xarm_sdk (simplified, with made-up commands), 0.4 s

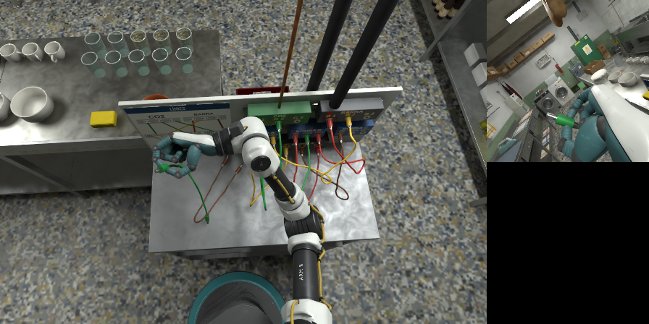R 479 -138 1369, -27 95 -18, 94 30 14, 3, tips 17 34 105, 19 58 108, 6 45 62, -10 43 55, -22 42 50. Base. Camera 191 -169 2003, 30 -20 -93, -56 -83 -1
arm.set_servo_cartesian([479.5, -137.7, 1368.8, 143.3, -76.9, 143.4])
arm.set_gripper_position(23)
arm.move_thumb(17.4, 34.3, 105.2)
arm.move_index(18.8, 58.4, 107.8)
arm.move_middle(6.3, 45.5, 62.1)
arm.move_ring(-10.0, 43.3, 55.4)
arm.move_little(-21.9, 42.3, 50.2)
base.move(0.0, 0.0, 0.0)

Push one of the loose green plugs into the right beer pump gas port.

arm.set_servo_cartesian([433.1, -126.0, 1420.5, 136.0, -82.5, 154.1])
arm.set_gripper_position(0)
arm.move_thumb(19.0, 44.5, 100.6)
arm.move_index(20.9, 45.4, 100.0)
arm.move_middle(6.3, 45.0, 62.2)
arm.move_ring(-9.9, 42.9, 55.0)
arm.move_little(-22.0, 41.6, 50.9)
base.move(0.1, 0.0, 0.0)
